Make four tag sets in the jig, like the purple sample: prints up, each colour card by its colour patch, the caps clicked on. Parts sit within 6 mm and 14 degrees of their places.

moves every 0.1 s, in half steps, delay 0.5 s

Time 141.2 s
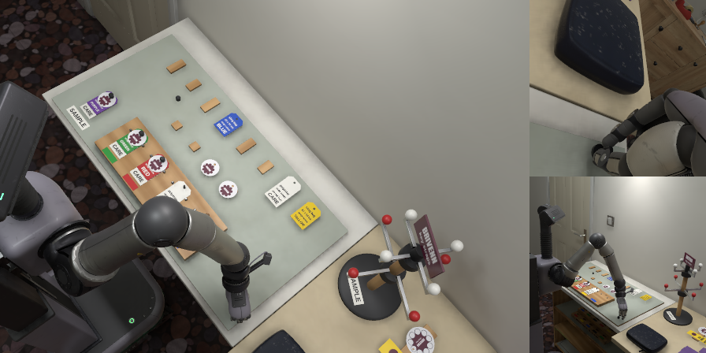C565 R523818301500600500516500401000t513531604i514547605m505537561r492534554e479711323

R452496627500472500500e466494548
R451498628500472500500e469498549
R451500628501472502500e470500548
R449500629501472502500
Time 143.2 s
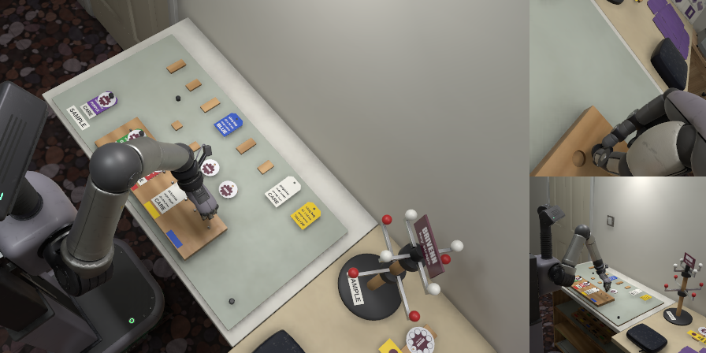C565 R500810366500600500563500422000t513531604i514547605m505537561r492534554e458707347

Re510506505
R500506500
hold
hold
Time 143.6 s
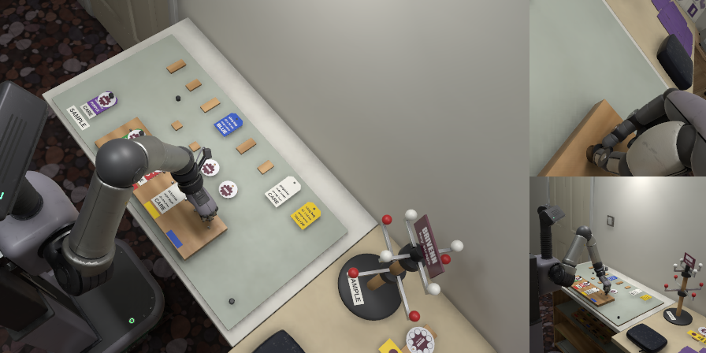C565 R500816366500600500563500422000t513531604i514547605m505537561r492534554e460709350

hold
hold
R498498501
R498496501t500499500i500499500
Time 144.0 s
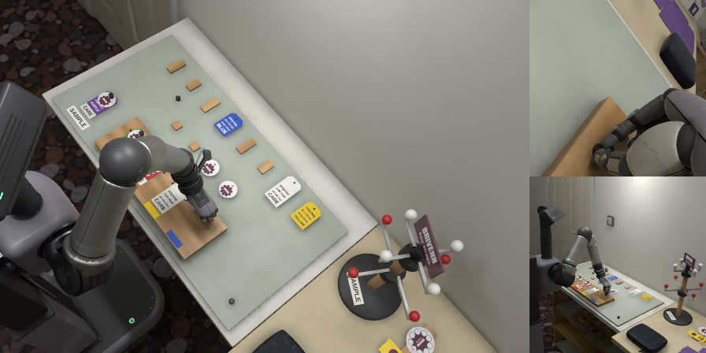C565 R500818366500600500563500422000t513531604i514547605m505537561r492534554e461711352

Rt500498500i500502500
Rt500497500i500503500
Rt500496500i499505500
R497496499t500490500i499510500m500500501
R497490499t500483500i499518500r500500501
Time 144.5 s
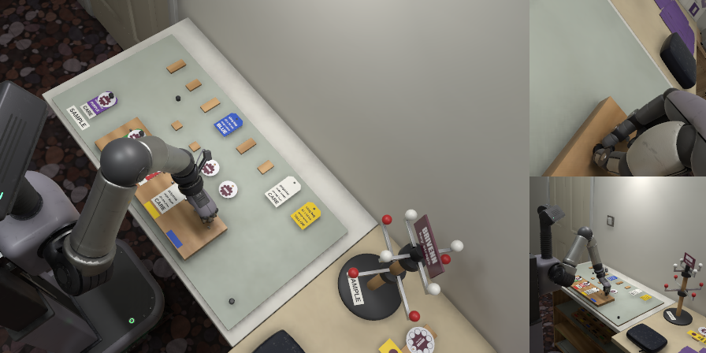C565 R500818366500600500563500422000t513531604i514547605m505537561r492534554e461711352

R497484499t500476500i500524500
R498476501t500480500i500520500
R504470502r500500501
R522466510501500497500
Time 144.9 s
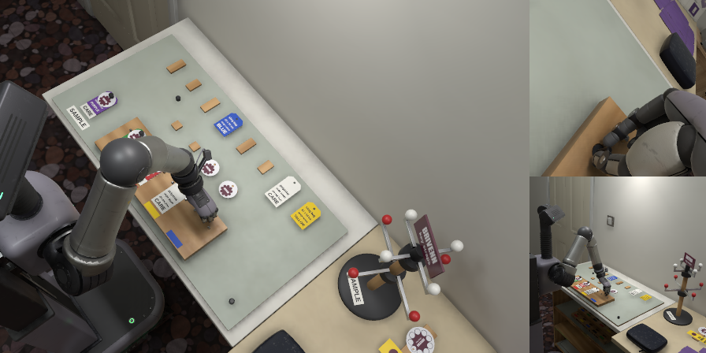C565 R500818366500600500563500422002t513529604i514550605m505537561r492534554e461711351

R546466519502500496500
R575472532502500496500
R599482541502500496500
R614490546503500493500e551540516
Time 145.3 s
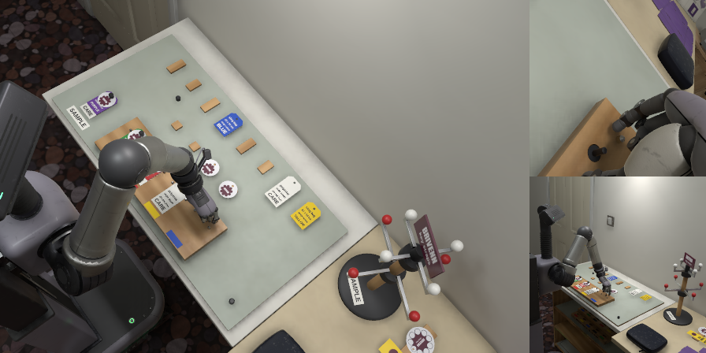C565 R499816366500600500563500422035t513507605i513573605m505537562r492534555e461709350

R619496547503500493500e553548522
R621498546502500492500e552554525
R619498547503500493500e556560523
R620498549503500493500
